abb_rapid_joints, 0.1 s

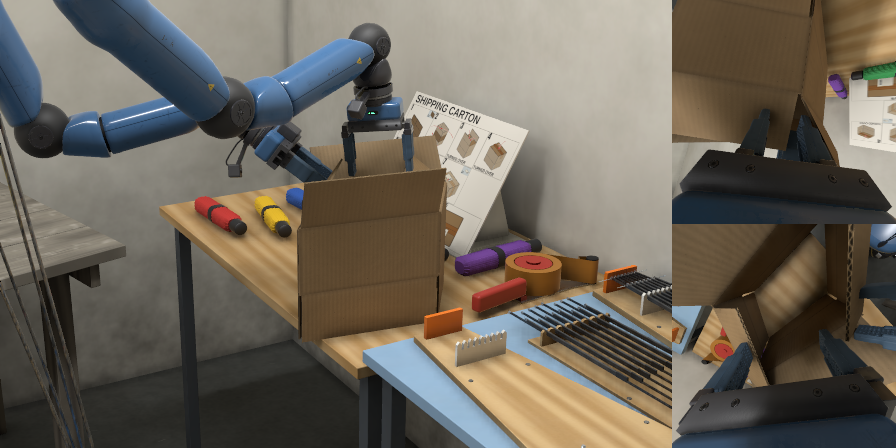R joints -2 40 68 -4 -103 -38, 671 -207 270, 8 -6 -99, -63 77 -10, 94. L joints -29 15 88 22 -53 -27, 585 -141 250, 51 -63 -59, 77 63 0, 40. Torso joints 781. Base. Camera -557 -1566 821, 60 72 -34, 77 -64 0
T_ROB_R: MoveAbsJ [-2.2,39.7,67.9,-3.7,-102.9,-38.4], vmax, fine, tool0;
T_ROB_R: g_MoveTo 94.0;
T_ROB_L: MoveAbsJ [-28.9,15.2,88.0,22.2,-53.5,-26.8], vmax, fine, tool0;
T_ROB_L: g_MoveTo 40.1;
Set_torso [781.3];
Set_base [0.0,0.0,0.0];

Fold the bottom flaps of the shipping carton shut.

T_ROB_R: MoveAbsJ [-2.0,40.2,67.6,-3.1,-103.7,-38.0], vmax, fine, tool0;
T_ROB_L: MoveAbsJ [-28.9,15.1,88.2,21.6,-53.9,-26.4], vmax, fine, tool0;
T_ROB_L: g_MoveTo 40.0;
Set_base [-0.2,0.2,0.0];
